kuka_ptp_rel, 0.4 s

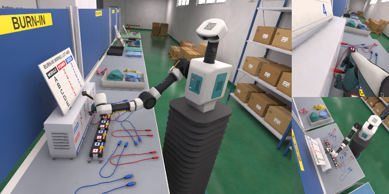R joints 46 4 50 -42 -98 129, 582 -408 955, 34 -27 -90, -62 -79 1, 14, tips 17 27 107, 17 68 108, 7 43 74, -10 40 65, -22 39 58. Torso joints 402. Base. Camera 877 637 1619, -52 -73 -44, -84 54 8

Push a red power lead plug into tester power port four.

PTP_REL {A1 -3.09, A2 -1.34, A3 13.96, A4 -2.58, A5 -8.49, A6 -7.02}
GRIP(13.0)
SET_ring({ring_x -0.2, ring_y 0.1, ring_z 1.6})
SET_little({little_x -1.0, little_y 0.2, little_z 0.7})
